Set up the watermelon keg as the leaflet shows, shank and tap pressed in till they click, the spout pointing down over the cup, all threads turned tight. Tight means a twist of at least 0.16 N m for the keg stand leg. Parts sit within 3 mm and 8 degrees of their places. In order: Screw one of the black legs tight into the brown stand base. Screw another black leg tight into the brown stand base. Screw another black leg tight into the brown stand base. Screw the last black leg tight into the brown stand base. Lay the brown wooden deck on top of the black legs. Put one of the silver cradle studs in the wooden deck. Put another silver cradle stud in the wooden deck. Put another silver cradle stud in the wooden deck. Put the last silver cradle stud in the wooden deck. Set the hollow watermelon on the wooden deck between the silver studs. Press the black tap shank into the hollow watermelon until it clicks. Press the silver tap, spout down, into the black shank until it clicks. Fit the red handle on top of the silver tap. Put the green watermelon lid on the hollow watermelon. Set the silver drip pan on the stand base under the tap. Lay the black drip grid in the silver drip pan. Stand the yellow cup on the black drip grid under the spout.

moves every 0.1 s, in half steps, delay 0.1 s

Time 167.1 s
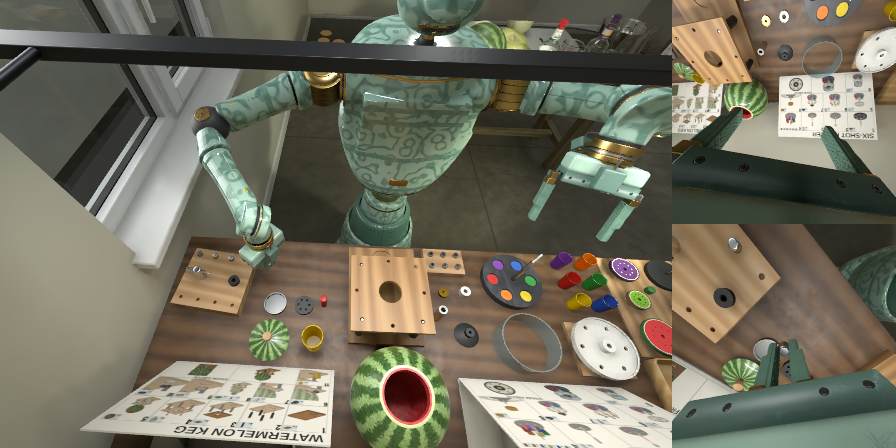C555 R459690341500600499561501579014e423623403 L608617327481587454592500461110e676596387

R588460453500498500500
R588460453500496500500
R591460453500496500500
R590460452e558482429
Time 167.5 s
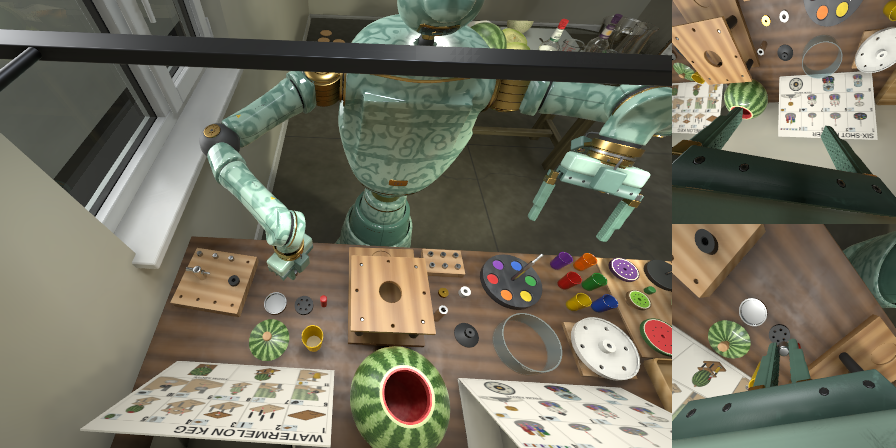C555 R480681331500600500559500581014e434622387 L608617327481587454592500461110e676596387

R590460452498496501500
R590462452
R590466452499496498500
R592476451499496498500
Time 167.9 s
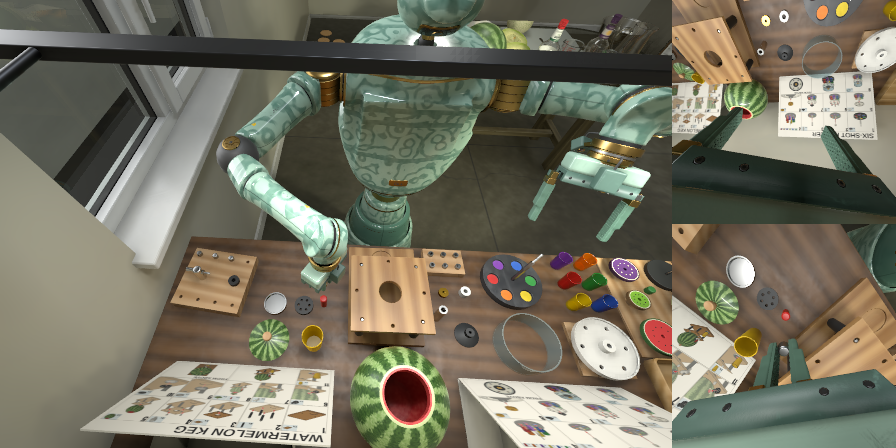C555 R500673320500600500557500582014e449618372 L608617327481587454592500461110e676596387

R595486449498496501500
R595498449
R595508447497498499500
R591514449497496499500
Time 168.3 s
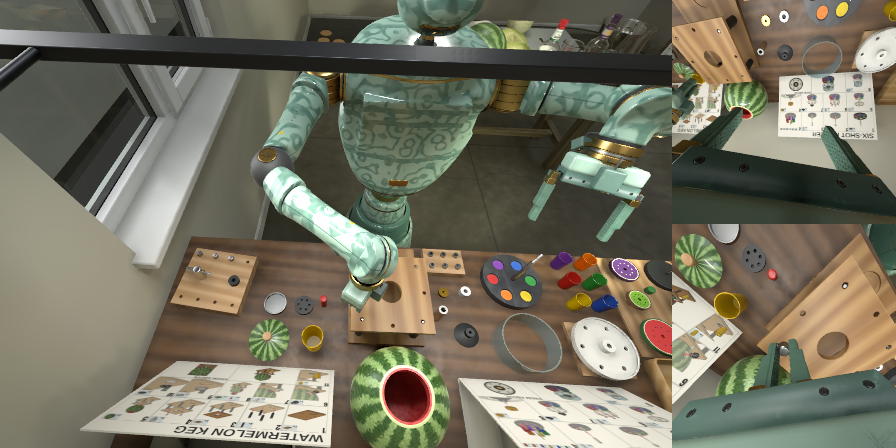C555 R521672309500600501555499583014e472617362 L608617327481587454592500461110e676596387

R586514453
R566510463496498500500
R544508475
R518504487
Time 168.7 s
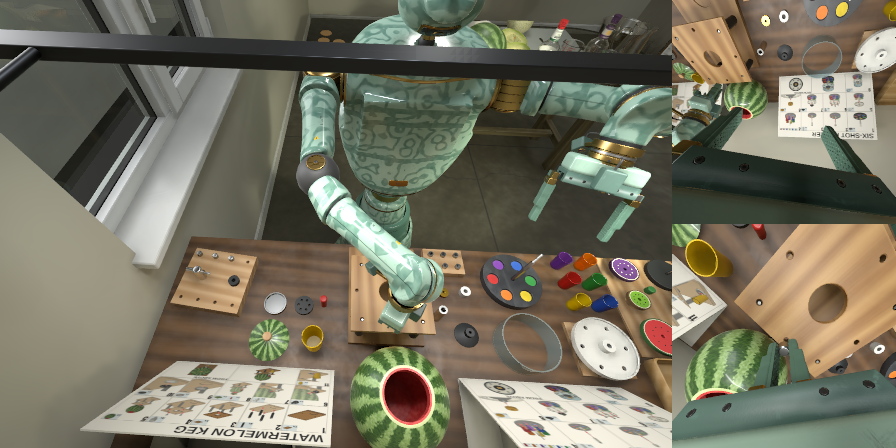C555 R537674301500600500554500584014e494617360 L608617327481587454592500461110e676596387

R503502497
hold
hold
R499514503502500499500
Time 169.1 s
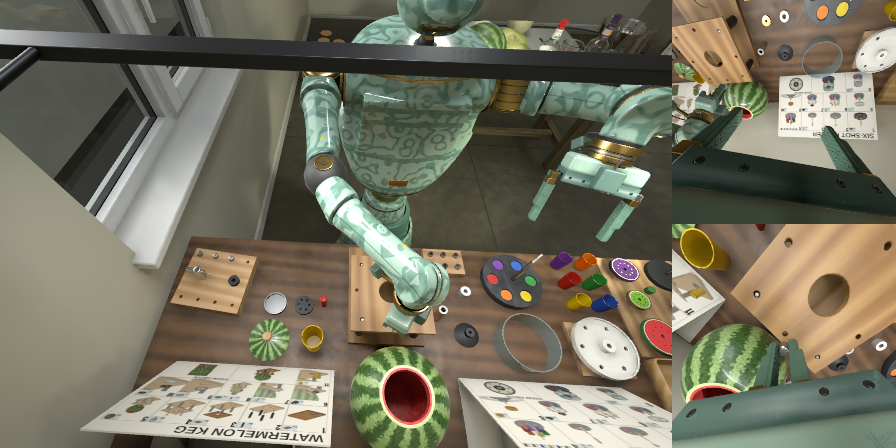C555 R537675300500600499554500584014e495617360 L608617327480587454592500461110e676597387

R500528504
R499532503501500497500
R499530503
R501524502
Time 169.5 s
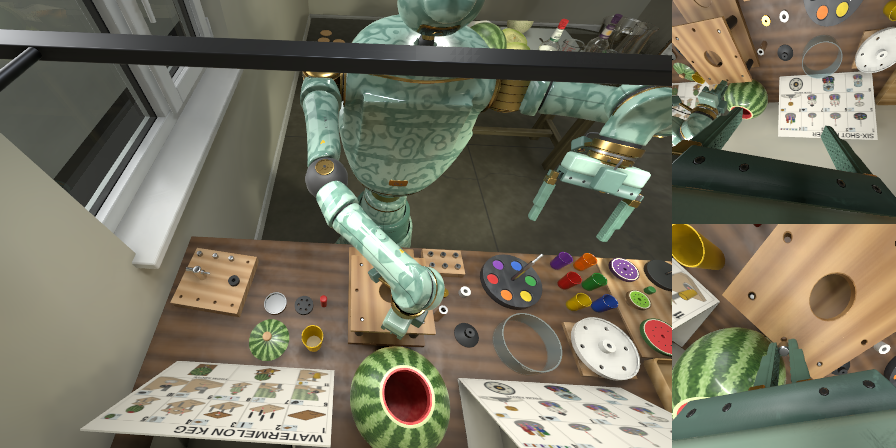C555 R537682301502600501554498584014e495621360 L608617327480587454592500461110e676597387

R501516502
R500512500
R500510500
R501506502
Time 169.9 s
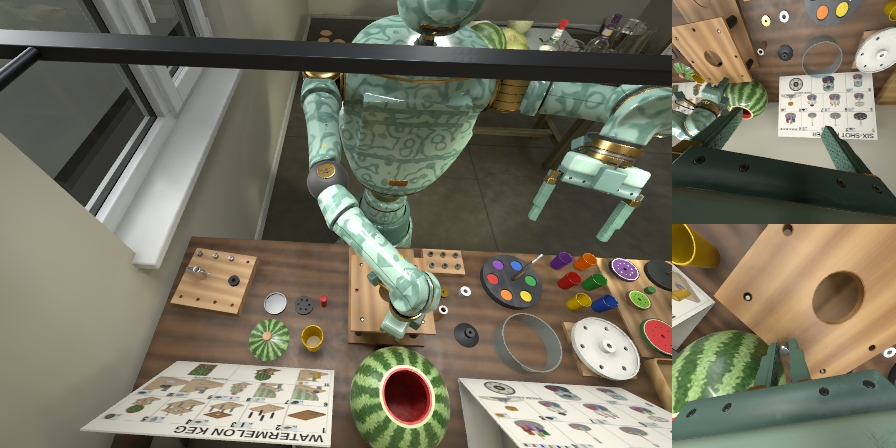C555 R537685301502600501554498584014e496623361 L608617327480587454592500461110e676597387

hold
hold
R498500501500500500521
hold
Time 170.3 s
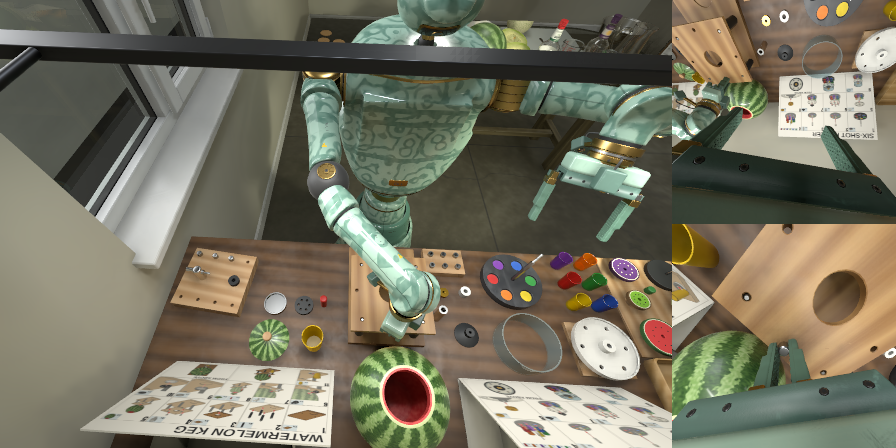C555 R537685301502600501554499584026e496623361 L608617327480587454592500461110e676597387

hold
R501498502
R501486502
R500468500
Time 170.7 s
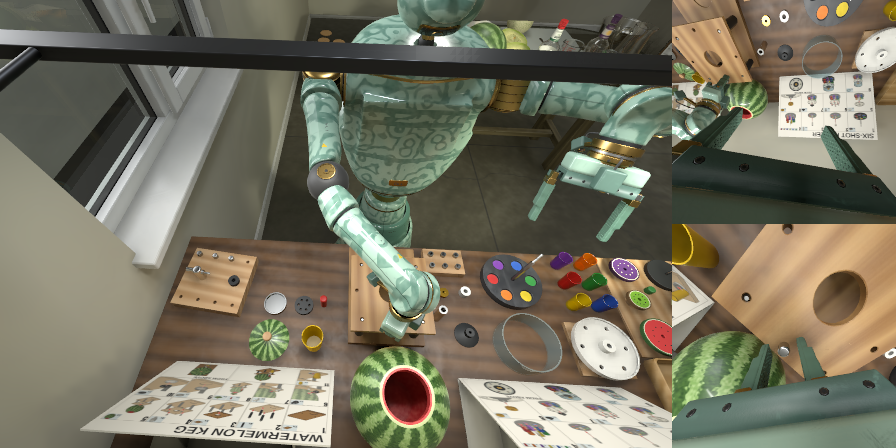C555 R537684301502600501554499584035e496622361 L608617327480587454592500461110e676597387

R482458508
R453462526
R425476539502502499500
R409492547502504499500
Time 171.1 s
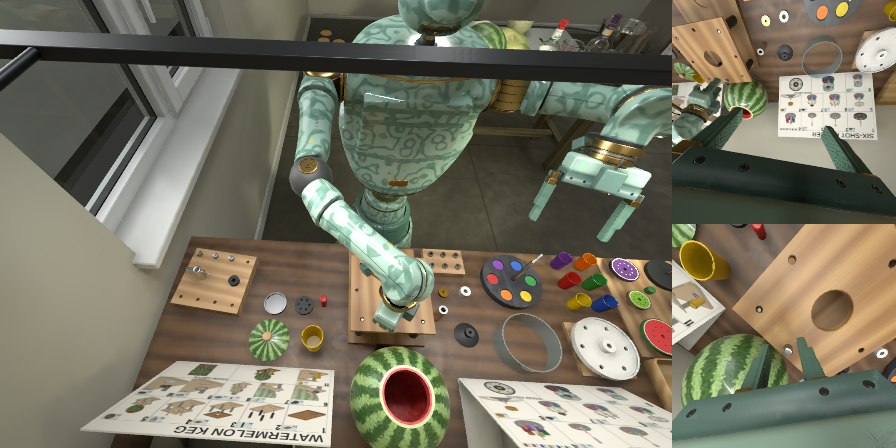C555 R528677305502600500554499584035e480619361 L608617327480587454592500461110e676597387

R402502550
R403504552503502501500
R403506552503504501500
R402512550
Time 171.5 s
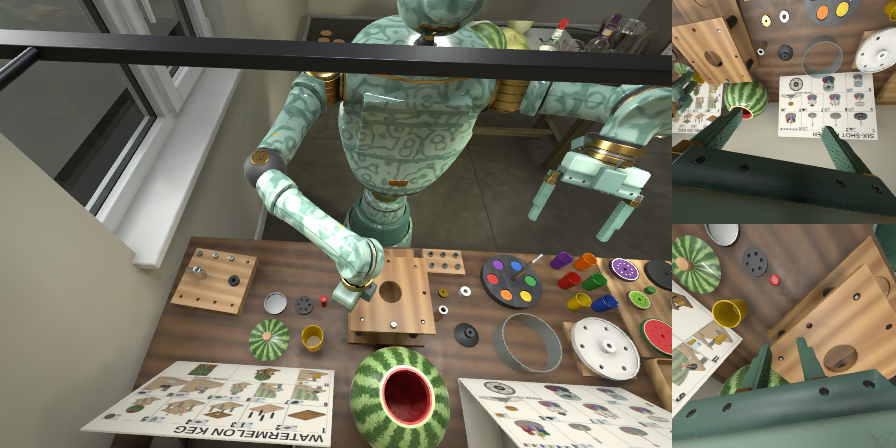C555 R507677315501600500556500583035e456620369 L608617327480587454592500461110e676597387

R404520549502502499500
R406526548502504499500
R406528548
R406528548501502502500
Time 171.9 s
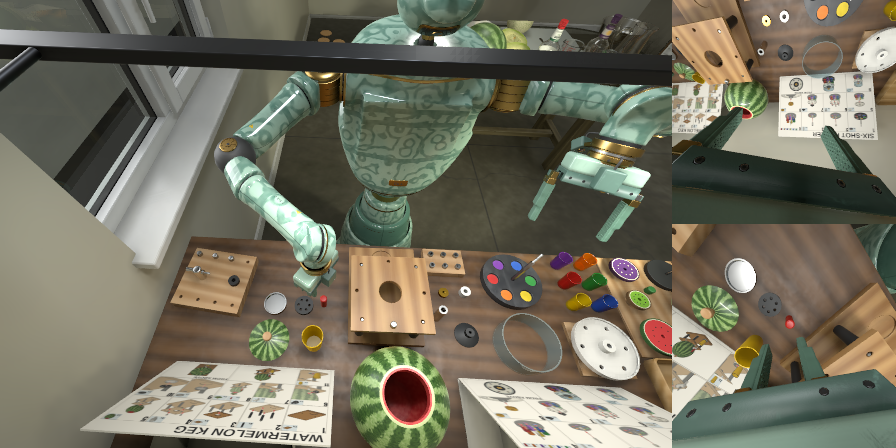C555 R485682325502600500558499581035e438622382 L608617327480587454592500461110e676597387

R407530547501504502500
R407530547
R407528547502502499500
R407526547502502499500
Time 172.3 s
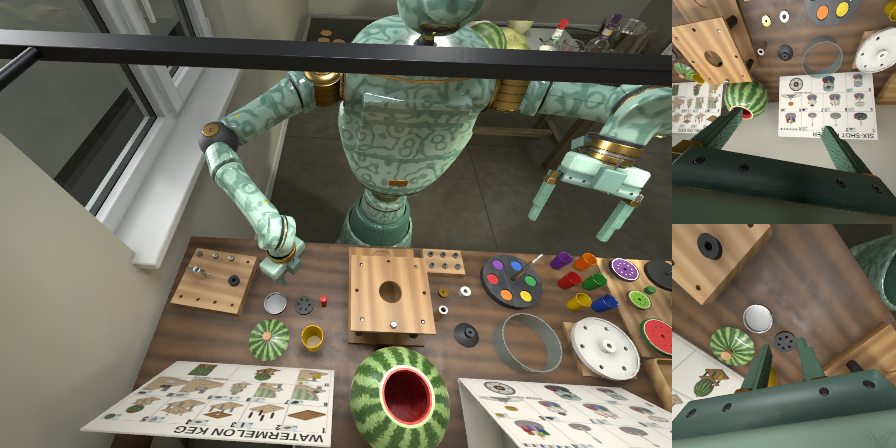C555 R467688334501600500560500580035e429623394 L608617327480587454592500461110e676597387

R407526547500504500500
R407522547
R407520547501502502500
R405518546501504502500
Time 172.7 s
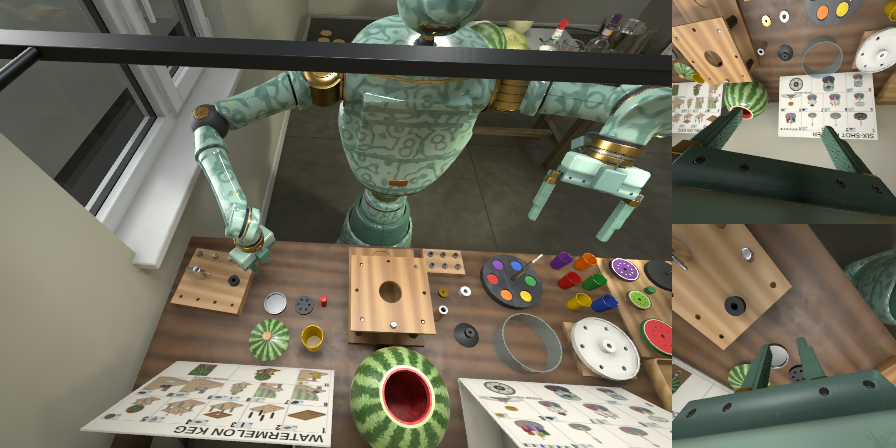C555 R443695346501600500561500579035e419621412 L608617327480587454592500461110e676597387

R406518546
R410516544500502500500
R423514538500502500500
R446510527
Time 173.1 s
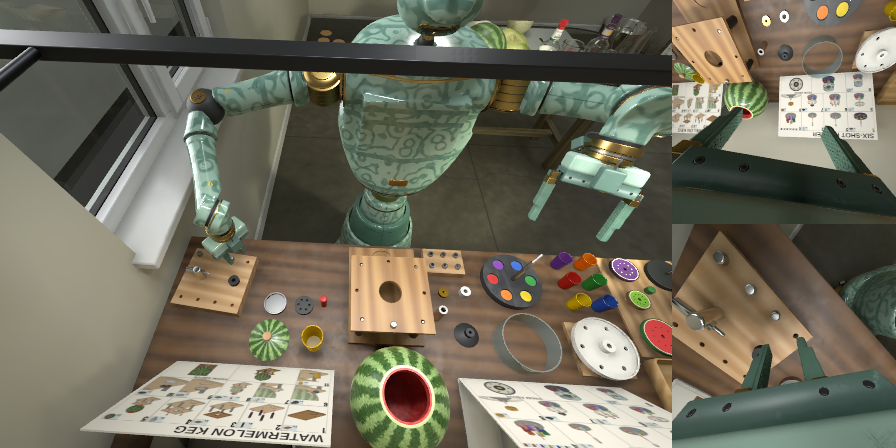C555 R424698355501600500563500578035e415618423 L608617327480587454592500461110e676597387

R470504516500502500500
R488500508
hold
hold
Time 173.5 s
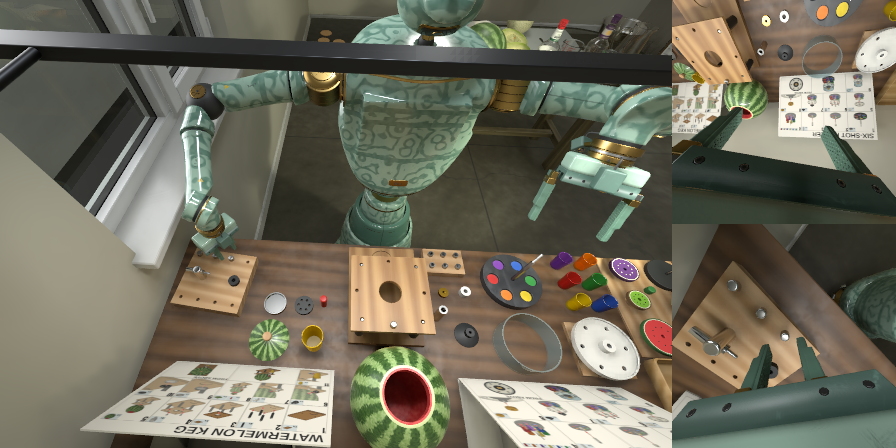C555 R420699357501600499564500577035e415618425 L608617327480587454592500461110e676597387

R500512500
R500524500
R500534500
R502538499
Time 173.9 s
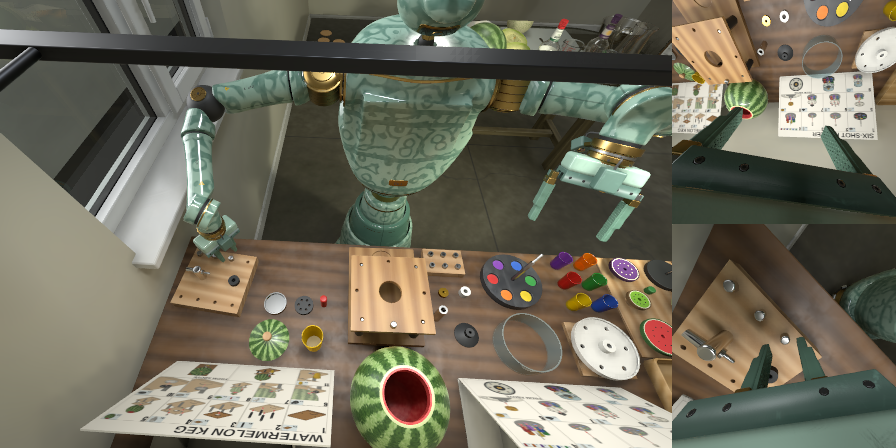C555 R419704357501600500564500577035e415619424 L608617327480587454592500461110e676597387

R503532501
R501524502
R500512500
hold
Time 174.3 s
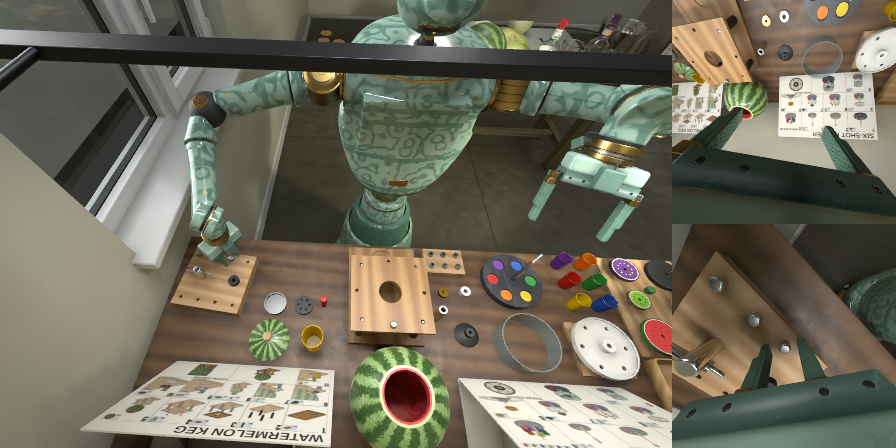C555 R420710357501600500564500577035e416622422 L608617327480587454592500461110e676597387

hold
R499498503498500501474
hold
R500500500
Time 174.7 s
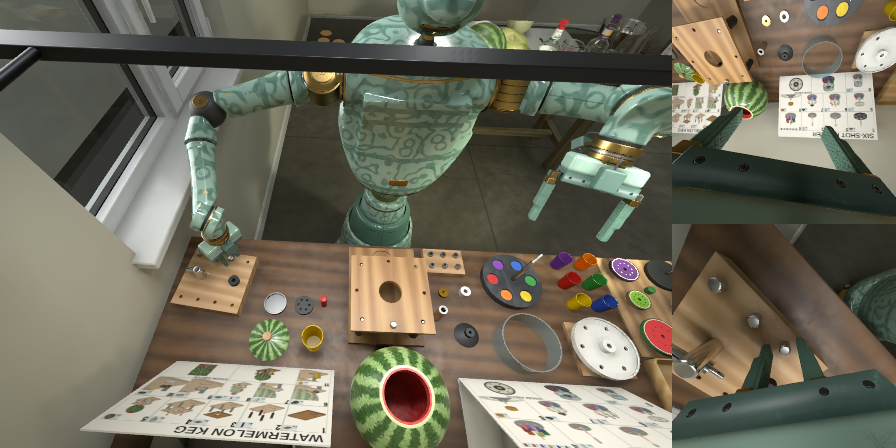C555 R420710357501600499564501577015e416621423 L608617327480587454592500461110e676597387

hold
hold
R500500500500500500494
R500500500500500500504
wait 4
R500480500
R504460498500496500500
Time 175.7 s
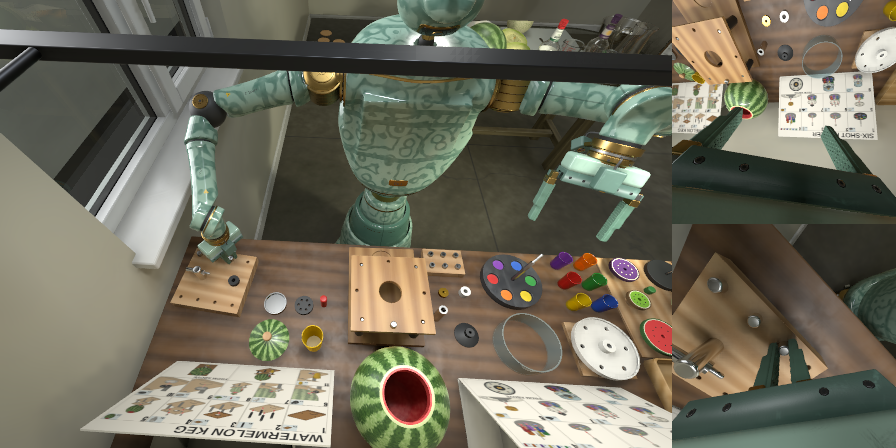C555 R420709357501600499564500577014e416621423 L608617327481587454592500461110e676597387

R523454494500476500500
R546456490500454500500
R558464486503442501500
R563474484503438501500
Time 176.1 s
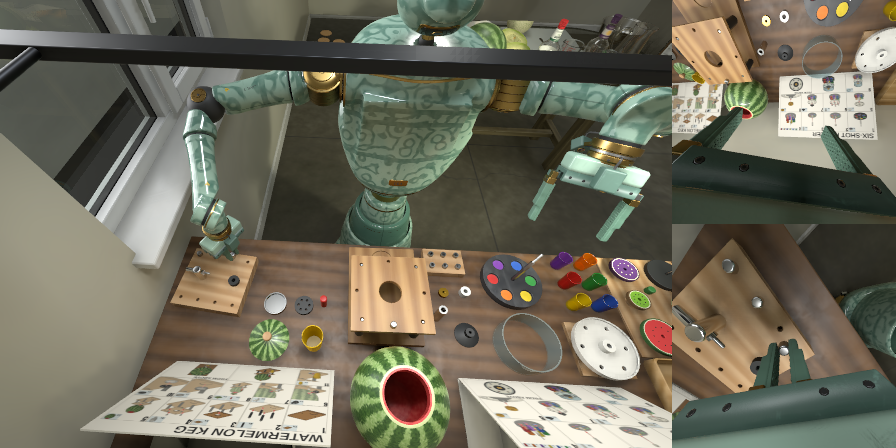C555 R426699355500600499543501590014e416619423 L608617327481587454592500461110e676597387

R565478483502436499500
R566478485502436499500e507500472
R565478483500436500500e508498470
R565478483500434500500e509498467
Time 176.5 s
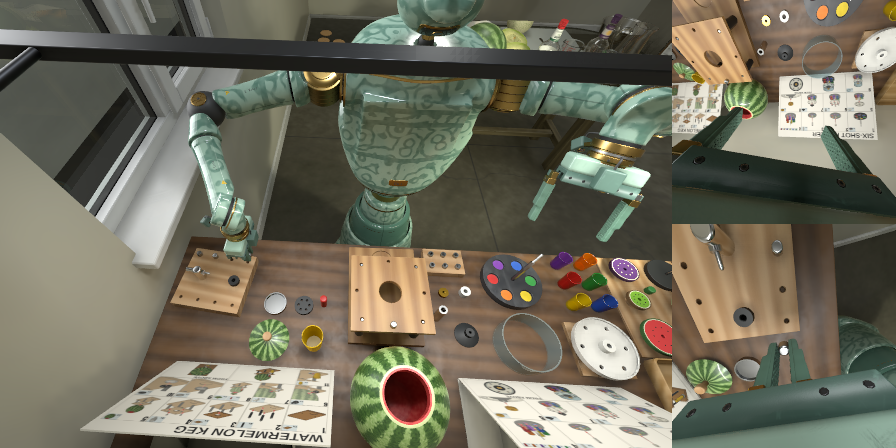C555 R441694352500600500495500600014e417619417 L608617327481587454592500461110e676596387

R565478483502434499500
R565478483502436499500
R563478484500436500500
R563478484500436500500
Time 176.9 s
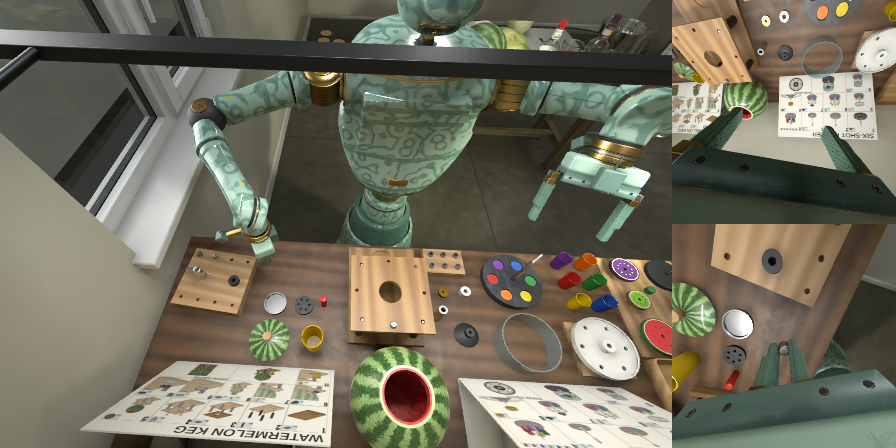C555 R455690348499600500447499585014e420619408 L608617327481587454592500461110e676596387

R566478485502436499500
R565478483500436500500
R563478484500436500500
R563478484500436500500
